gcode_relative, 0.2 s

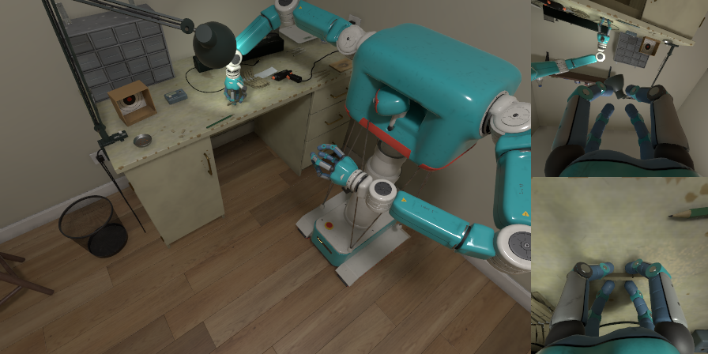R 361 -617 762, -1 0 -100, 71 -71 -1, 26, tips 0 -20 123, 20 0 123, 0 20 123, -19 0 123. L 415 -21 935, 12 -99 -6, 49 11 -86, 27, tips 0 21 123, 21 0 123, 0 -20 123, -21 0 123. Camera 881 372 1540, -37 -52 -77, -82 57 1

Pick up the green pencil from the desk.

T1 G91 G1 X0.5 Y0.0 Z4.8 A0.0 B0.0 C0.0 S26.7
T2 G91 G1 X0.0 Y0.0 Z0.0 A0.0 B0.0 C0.0 S27.8
